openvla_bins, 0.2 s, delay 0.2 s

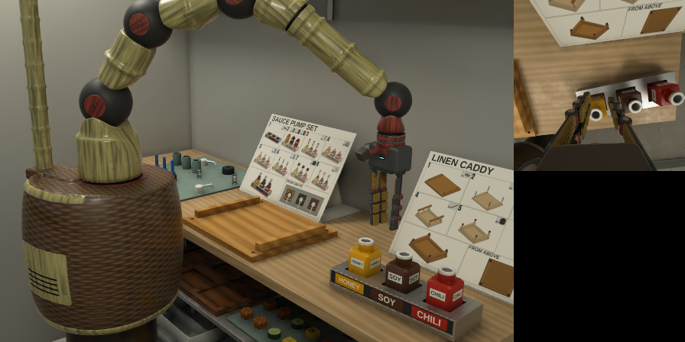R 303 111 1392, 1 96 27, 54 22 -81, 36. Base. Camera 664, 0 -96 -28

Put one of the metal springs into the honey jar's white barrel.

110 121 161 127 135 129 70 128 128 128
